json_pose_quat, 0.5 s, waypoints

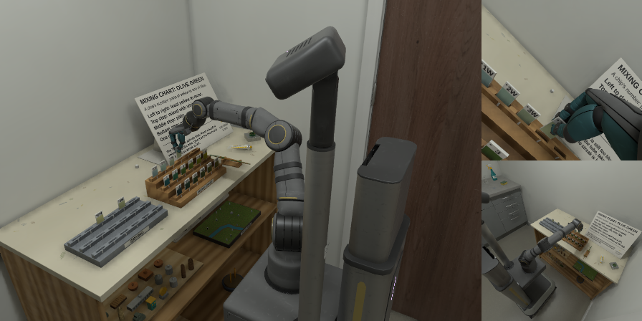R 590 -174 920, 10 2 -99, 99 -3 10, 0, tips 12 34 104, 18 42 105, 2 43 105. Base. Camera -280 794 1535, 47 -75 -46, -86 -51 -3
{"arm": {"position": [0.590, -0.174, 0.920], "rotation": [0.029, 0.717, 0.695, 0.043], "gripper": 0.000, "thumb": [0.012, 0.034, 0.104], "index": [0.018, 0.042, 0.105], "middle": [0.002, 0.043, 0.105]}, "base": [0.000, 0.000, 0.000]}

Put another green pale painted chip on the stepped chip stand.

{"arm": {"position": [0.589, -0.174, 0.903], "rotation": [0.028, 0.718, 0.694, 0.042], "thumb": [0.018, 0.067, 0.084], "index": [0.015, 0.017, 0.091], "middle": [0.005, 0.030, 0.098]}}
